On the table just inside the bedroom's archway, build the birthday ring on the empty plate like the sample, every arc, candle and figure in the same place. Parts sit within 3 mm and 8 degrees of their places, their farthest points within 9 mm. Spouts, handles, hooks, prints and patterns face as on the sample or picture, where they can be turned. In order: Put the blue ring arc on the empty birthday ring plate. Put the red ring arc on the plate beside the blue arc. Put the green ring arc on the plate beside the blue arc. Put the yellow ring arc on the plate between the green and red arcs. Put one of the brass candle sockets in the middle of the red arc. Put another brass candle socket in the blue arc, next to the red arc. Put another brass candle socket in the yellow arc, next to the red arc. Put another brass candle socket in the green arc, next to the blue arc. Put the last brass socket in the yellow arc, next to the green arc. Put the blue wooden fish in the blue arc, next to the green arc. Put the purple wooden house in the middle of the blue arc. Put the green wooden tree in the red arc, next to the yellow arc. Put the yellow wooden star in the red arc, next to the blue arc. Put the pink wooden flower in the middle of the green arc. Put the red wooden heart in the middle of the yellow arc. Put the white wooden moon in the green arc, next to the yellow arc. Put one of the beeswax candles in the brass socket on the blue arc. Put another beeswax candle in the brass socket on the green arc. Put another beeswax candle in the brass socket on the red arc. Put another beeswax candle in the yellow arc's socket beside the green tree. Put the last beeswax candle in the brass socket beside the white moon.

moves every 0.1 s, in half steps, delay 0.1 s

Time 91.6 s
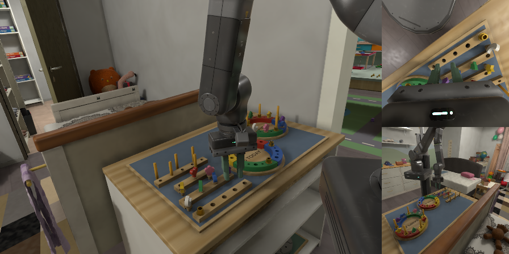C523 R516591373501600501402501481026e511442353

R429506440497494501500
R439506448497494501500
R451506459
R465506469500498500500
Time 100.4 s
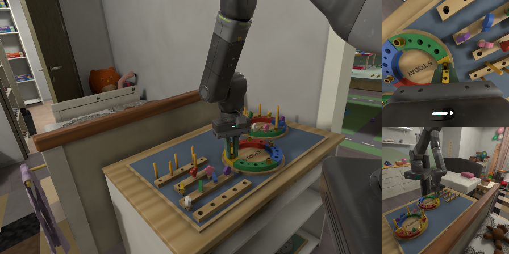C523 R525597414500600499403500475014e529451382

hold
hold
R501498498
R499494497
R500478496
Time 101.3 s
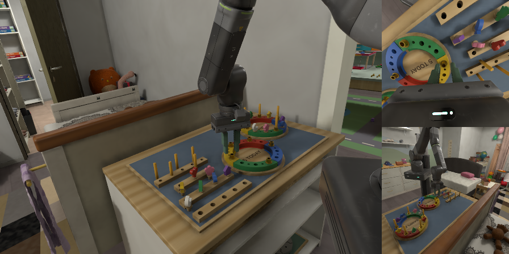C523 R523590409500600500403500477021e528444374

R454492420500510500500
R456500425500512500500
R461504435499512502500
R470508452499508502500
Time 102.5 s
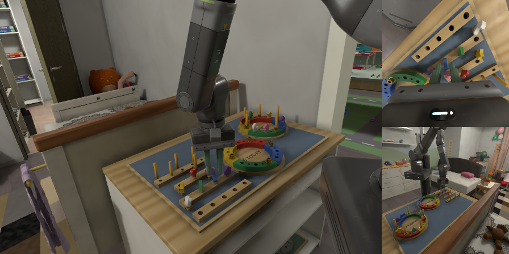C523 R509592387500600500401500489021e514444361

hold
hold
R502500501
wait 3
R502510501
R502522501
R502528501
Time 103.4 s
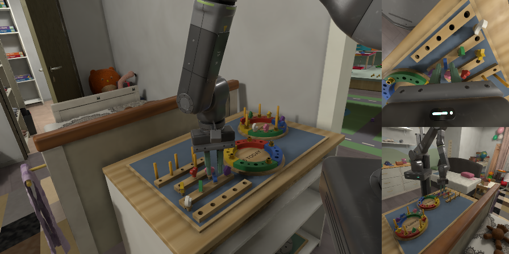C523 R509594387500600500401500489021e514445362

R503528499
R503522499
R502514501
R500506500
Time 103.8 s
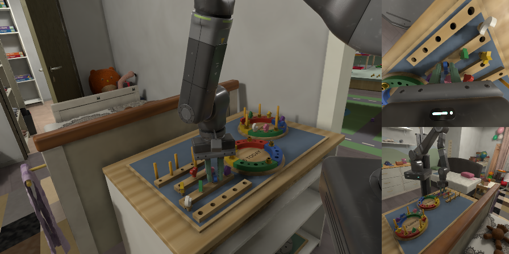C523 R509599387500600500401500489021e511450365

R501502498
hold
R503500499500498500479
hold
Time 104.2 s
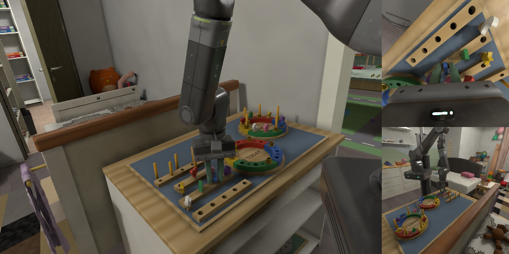C523 R509600387500600500401500489021e511451365

R500498500
hold
hold
hold
hold
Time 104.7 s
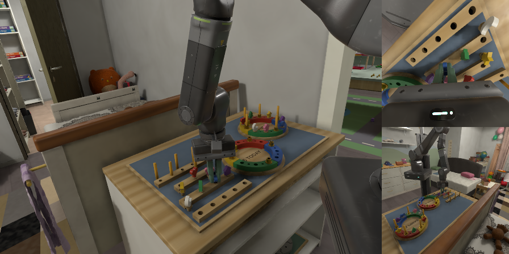C523 R509600387500600500401500488008e511451365

hold
R503480499
R503460499
R503448499
R503444499
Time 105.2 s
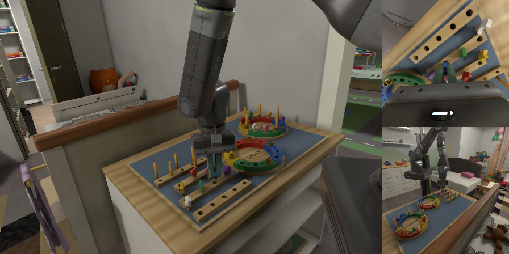C523 R509593387500600500401500488008e514445362

R507452503500488500500
R513464505500474500500
R522476509500466500500
R532486512500462500500
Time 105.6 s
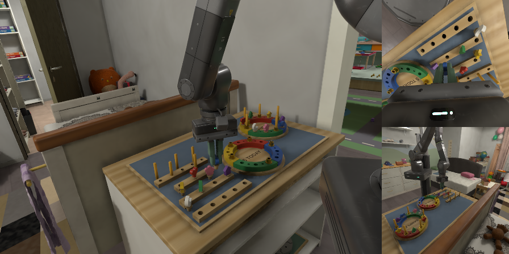C523 R511585388500600500403500475008e519439360

R535492514500462500500
R533494513500462500500
R533496513500462500500
R535498514500462500500
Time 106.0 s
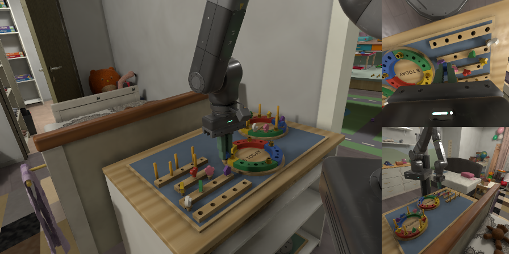C523 R518583391500600500414500448008e524437362

R535500514501462498500
R535500514501462498500
R535500514500462500500
R535500514500462500500
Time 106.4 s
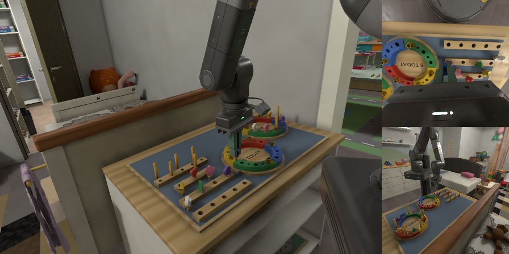C523 R527583395500600500436500423008e530436367

R533500513500462500500
R533500513500462500500
R535500514500462500500
R535502514500462500500
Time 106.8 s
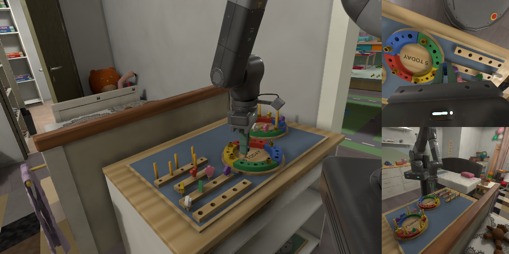C523 R533584398500600500457500410008e533436370

R535502514500462500500
R535500514500462500500
R535500514503462499500
R533500513503462499500
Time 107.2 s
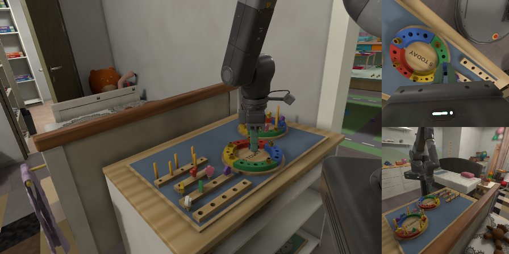C523 R542584401500600500489500401008e539437375

R534500511500462500500
R535502514500462500500
R535502514500462500500
R533502513500462500500
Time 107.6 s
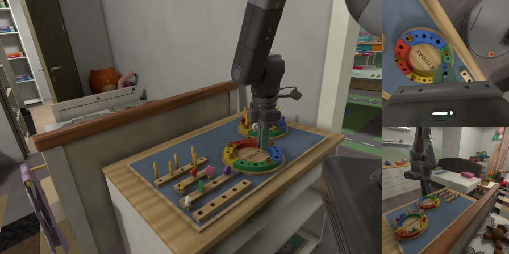C523 R549585405500600500518500402008e545437379

R534504511500462500500
R534506511500462500500
R533508513500462500500
R532510512502464501500
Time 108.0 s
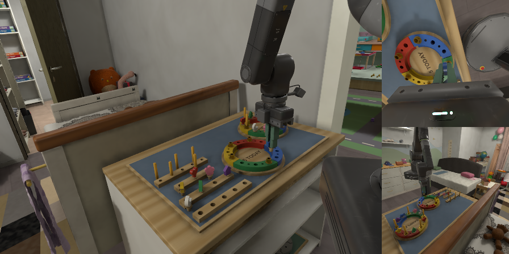C523 R557586408500600499546500411008e550439383

R524516510503468499500
R517522505501474498500
R508518501500484500500
R503510499
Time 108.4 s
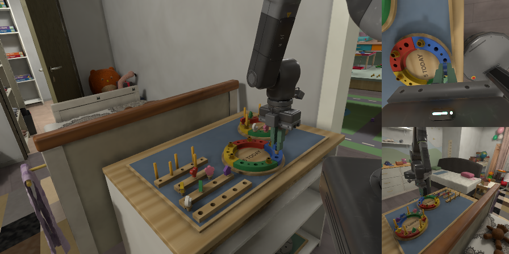C523 R560591409500600500562500422008e551442387

R501506498
R501504498
hold
hold
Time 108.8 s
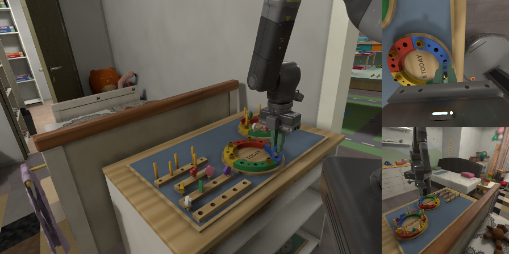C523 R560592409500600500562500422008e551443388

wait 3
R504500501
hold
R504502501
R503504499
R501506498
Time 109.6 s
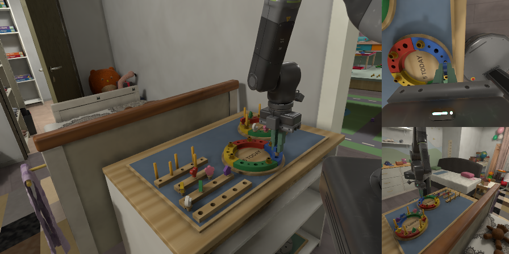C523 R561592410500600500562500422008e551444389

R501506498
R501506498
R501508498
R501508498
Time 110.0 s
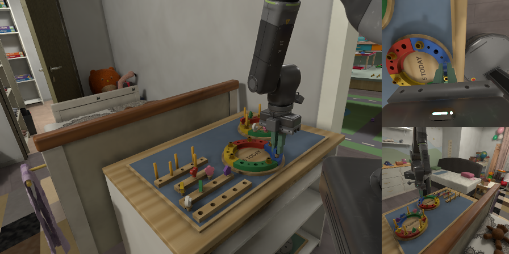C523 R561594410500600500562500422008e551446390

R503510499
R503508499
R502508501
R503508499
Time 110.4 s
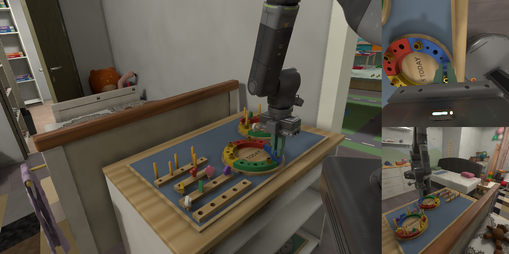C523 R561596410500600500562500422008e551447391

R503508499
R503506499
hold
hold
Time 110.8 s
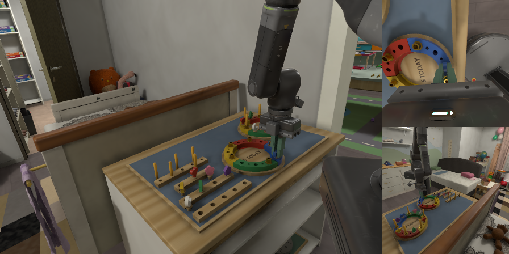C523 R561597410500600500562500422008e551448391

R503502499
R503500499500500500512
R503498499
hold
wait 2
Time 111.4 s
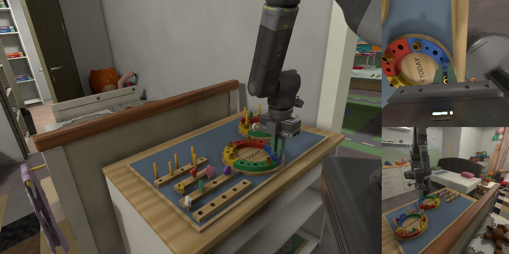C523 R561597410499600500562500422020e551448391

hold
R501494498
R501476498
R495456496
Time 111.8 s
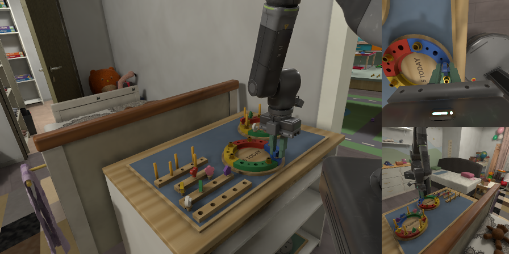C523 R561596410500600500562500422020e551446390

R470452488
R444460478
R422478469
R408494466
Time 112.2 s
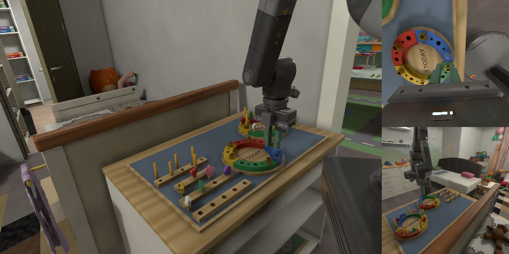C523 R554587408500600500562500422020e548440383

R402500466
R404502465
R414504466
R427504471
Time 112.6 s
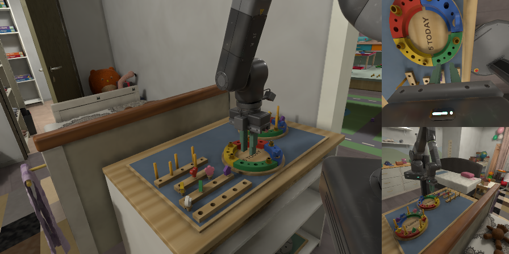C523 R531587399500600500562500422020e530440372

R444506478
R459506484
R478506491500502500500
R493506497
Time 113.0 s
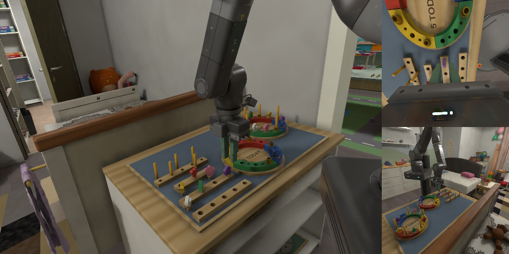C523 R520588395500600500562500422020e523442368

R500506500
R502504501
R503502499
hold
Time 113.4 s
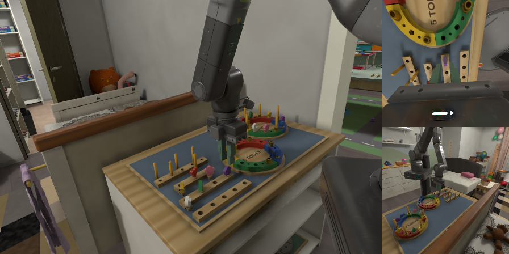C523 R519590395500600500562500421020e523442368

hold
hold
R502514501500498500500
R502528501
R500536500
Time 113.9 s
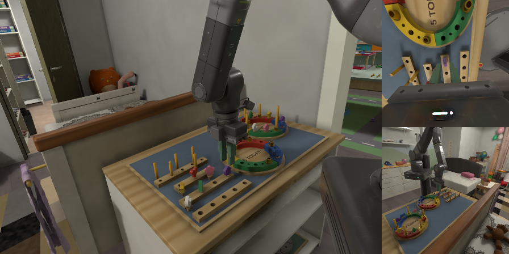C523 R519592395500600500562500422020e521445370

R501536498
R503530499
R502520501
R500508500
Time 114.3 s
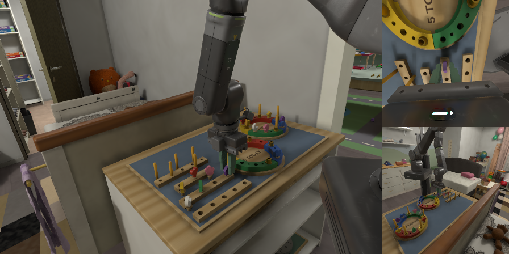C523 R519599395500600500562500422020e519450373

R501502498
hold
R501498498500500500480
hold
hold
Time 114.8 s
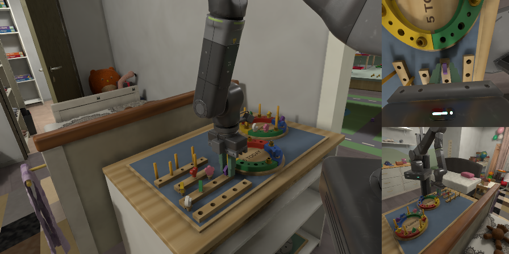C523 R519600395500600500562500422020e518451373

hold
hold
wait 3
R502482501
R502462501
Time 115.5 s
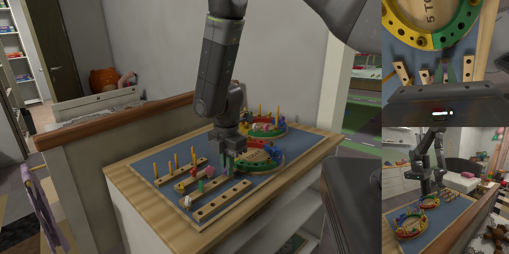C523 R519600395500600500562500422009e518451373

R510446502
R520440508
R547450523
R572466537
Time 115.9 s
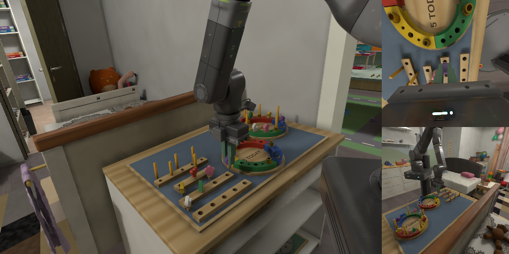C523 R521590396500600500562500422009e524442370

R586478544
R588486545
R588490545
R587490547
